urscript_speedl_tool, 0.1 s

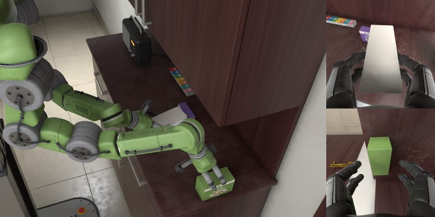R 189 949 735, 39 91 16, -38 0 92, 87, tips 18 -52 147, 18 51 147, -18 51 147, -18 -51 147. L 14 947 955, 64 62 45, 58 0 -82, 58, tips 18 38 146, 18 -36 146, -18 -36 146, -18 38 146. Camera 1942, 2 67 74, 100 -3 0

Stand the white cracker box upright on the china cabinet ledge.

speedl(in_tool([0.000, 0.000, 0.000, 0.00, 0.00, 0.00]), a=5) # right
rq_move(78) # right
set_thumb([0.000, 0.000, 0.000]) # right
set_index([0.000, 0.000, 0.000]) # right
set_middle([0.000, 0.000, 0.000]) # right
set_ring([0.000, 0.000, 0.000]) # right
speedl(in_tool([0.008, 0.086, 0.045, -0.49, -0.04, 0.33]), a=5) # left
rq_move(167) # left
set_thumb([0.000, 0.000, 0.000]) # left
set_index([0.000, 0.000, 0.000]) # left
set_middle([0.000, 0.000, 0.000]) # left
set_ring([0.000, 0.000, 0.000]) # left
